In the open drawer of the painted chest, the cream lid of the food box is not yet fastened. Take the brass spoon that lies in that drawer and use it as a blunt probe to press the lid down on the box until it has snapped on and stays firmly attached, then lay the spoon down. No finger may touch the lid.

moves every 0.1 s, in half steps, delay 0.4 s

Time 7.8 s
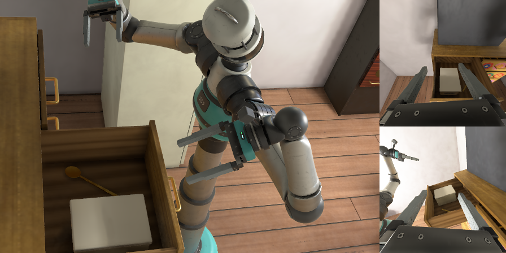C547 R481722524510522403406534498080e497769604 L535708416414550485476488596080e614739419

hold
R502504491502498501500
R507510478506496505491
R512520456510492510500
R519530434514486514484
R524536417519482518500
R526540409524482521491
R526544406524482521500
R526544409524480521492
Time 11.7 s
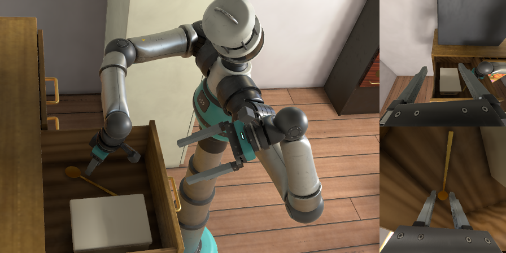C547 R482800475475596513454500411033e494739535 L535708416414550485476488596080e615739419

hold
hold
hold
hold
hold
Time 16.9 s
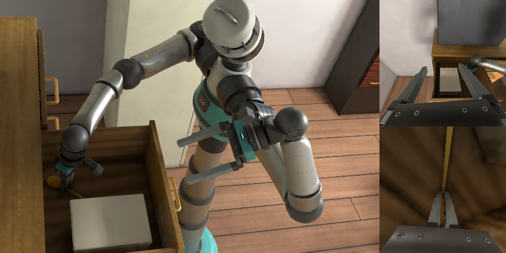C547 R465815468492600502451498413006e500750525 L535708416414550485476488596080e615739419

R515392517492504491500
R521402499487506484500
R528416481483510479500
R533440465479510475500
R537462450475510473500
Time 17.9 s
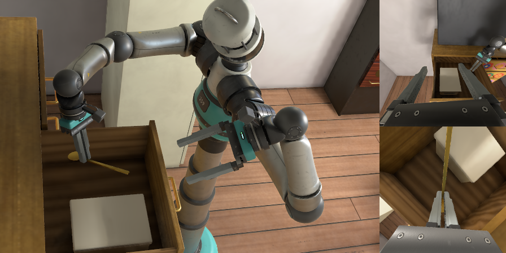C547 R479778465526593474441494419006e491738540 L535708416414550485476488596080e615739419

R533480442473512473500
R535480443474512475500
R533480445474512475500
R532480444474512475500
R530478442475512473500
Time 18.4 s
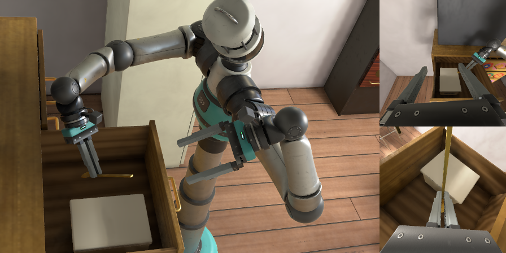C547 R488773449543575450430492429006e492744537 L535708416414550485476488596080e615739419

R531478445475512473500
R529480447474512475500
R522490453474512475500
R514500463477510477500
R504506475482508484500
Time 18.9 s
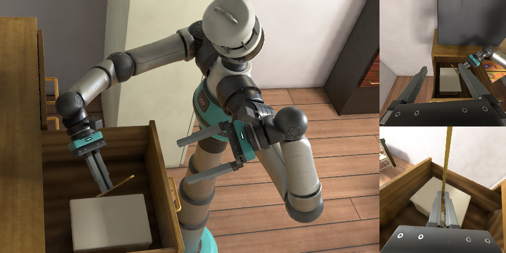C547 R497768433551549430421494439006e494753535 L535708416414550485476488596080e615739419

R501510486489504489500
R501506493495502493500
R500502497
hold
hold
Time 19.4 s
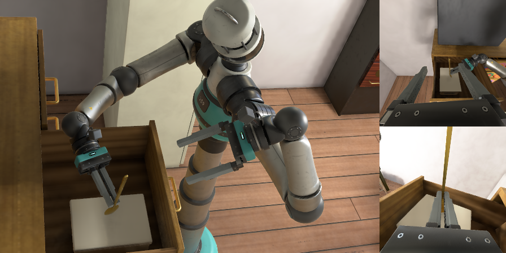C547 R501767423551524418415499447006e498764533 L535708416415550485476488596080e615739419

R500512500
R500522500
R502524501
R500520500
R499518502
R499518502
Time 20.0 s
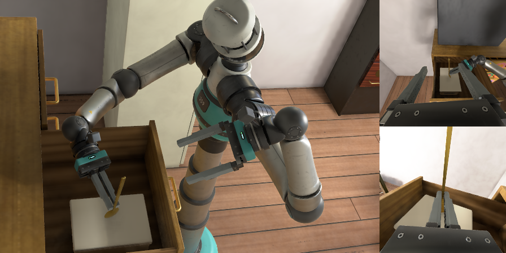C547 R501769423551522417415500447006e499766532 L535708416414550485476488596080e615739419

R499518502
R499526502
R498532503
R495534503
R493536505
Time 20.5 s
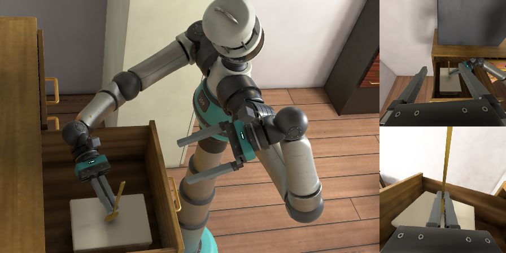C547 R501773423552521417415500447006e500768532 L535708416414550485476488596080e615739419

R493542505
R493542505
R493542505
hold
hold
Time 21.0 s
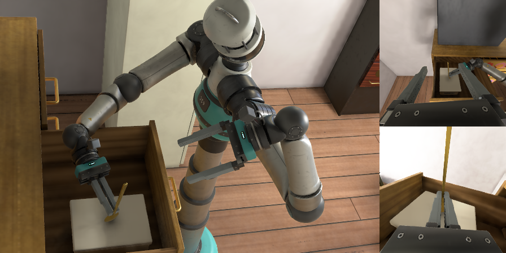C547 R501775423552518416415499447006e501770532 L535708416414550485476488596080e614739419

R493528505
R493510505
R492478507510500503500
R491450511508498506500
R491450521507492513500
R488480531511486521500
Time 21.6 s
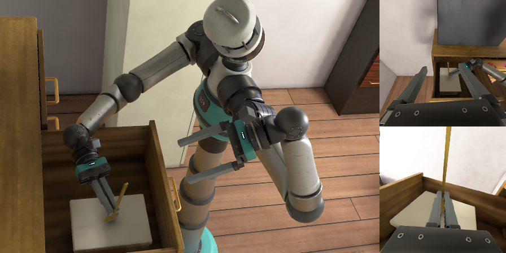C547 R501775423552519416415499447006e501771532 L535708416414550485476488596080e614739419

R483500538513482526500
R481508544516480528500
R481512544515482530500
R481512544515482530500
R480512545516480528500
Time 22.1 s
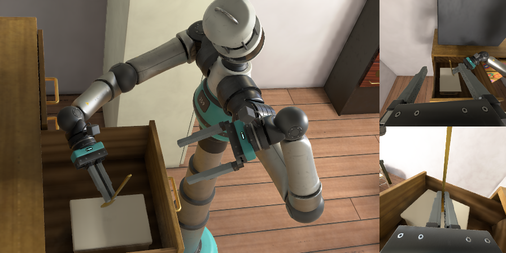C547 R498767429554533423419494441006e497761534 L535708416414550485476488596080e615739419

R478512544516480528500
R479512542515482530500
R479512542515482530500
R479514542516480528500
R481520541516480528500
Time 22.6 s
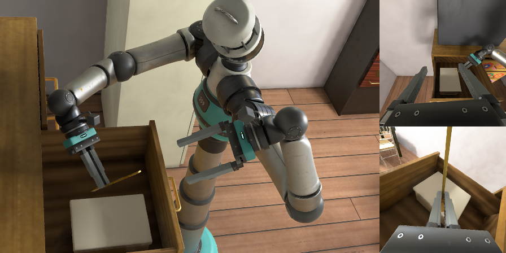C547 R493770441554558439435484426006e495750534 L535708416414550485476488596080e615739419

R482526536515482530500
R482532536515482530500
R482540532516482528500
R485546529516482528500
R486552524515480530500
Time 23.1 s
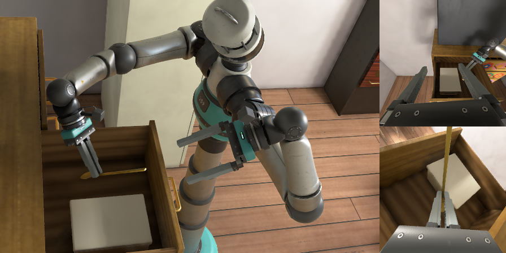C547 R487774452545579458454480414006e494743533 L535708416414550485476488596080e615739419

R486556524515480530500
R486558524516482528500
R487556523516482528500
R487556523513482528500
R487556523513482528500
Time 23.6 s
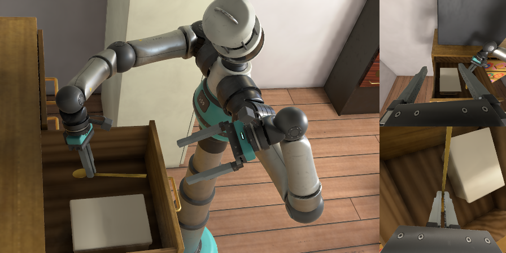C547 R483787460527594477476483404006e494742534 L535708416414550485476488596080e615739419

R488552521513482526500
R489546517513484523500
R490538513509490517500
R495532506505494509500
R499528504503496505500
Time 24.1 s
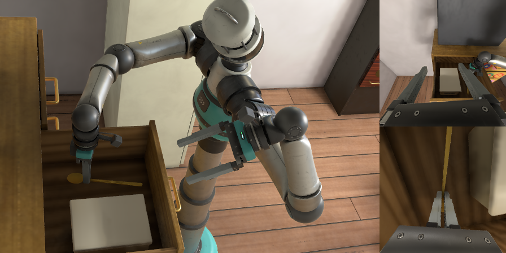C547 R479802466503600493496493400006e493745536 L535708416414550485476488596080e615739419

R500526503
R500524500
R498522499
R500514500
hold
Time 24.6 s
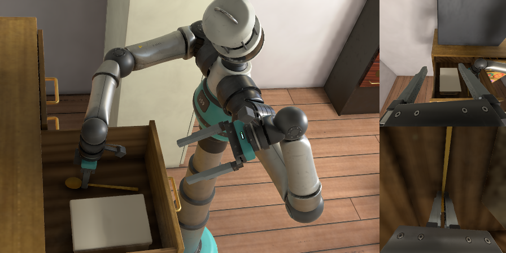C547 R478812469492600500504500400006e493748535 L535708416414550485476488596080e615739419

hold
R500502500500500500520
hold
hold
hold
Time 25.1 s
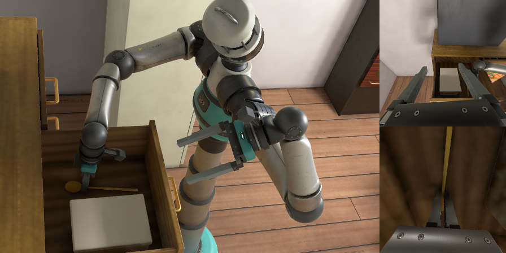C547 R478815469492600499504500400006e494751535 L535708416414550485476488596080e615739419

hold
hold
R500494500
R502480501
R503456500500500500505
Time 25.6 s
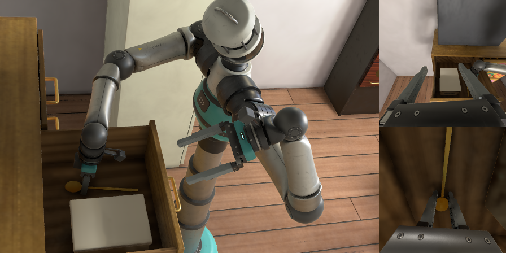C547 R478815469492600499504500400025e494751535 L535708416414550485476488596080e615739419

R504432501
R507412501499500502526
R510402503
R509402505500500500533
R508408503
R508426503503500500523
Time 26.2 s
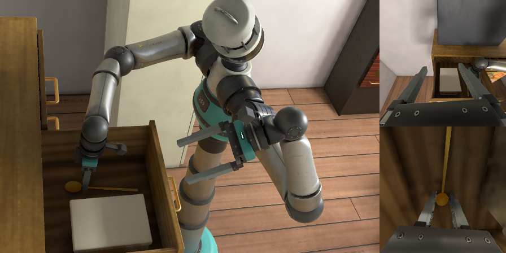C547 R478806469492600499504500400031e493746536 L535708416414550485476488596080e615739419

R506448502
R503470500500500500500
R501488498
R500498500
hold
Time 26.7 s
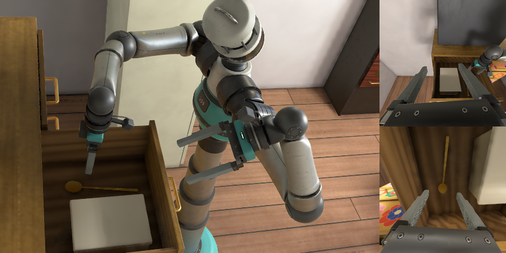C547 R481782470491600499504500400075e494733536 L535708416414550485476488596080e615739419

hold
hold
hold
hold
hold
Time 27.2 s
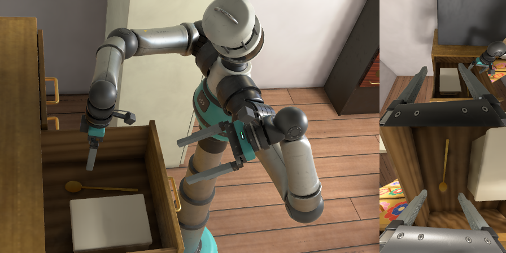C547 R481778470491600499504500400080e494731536 L535708416414550485476488596080e615739419

hold
hold
hold
hold
hold
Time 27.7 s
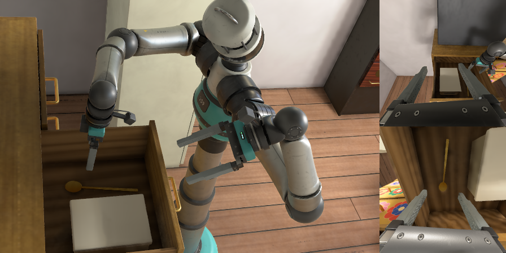C547 R481778470491600499504500400080e494731536 L535708416414550485476488596080e615739419

done
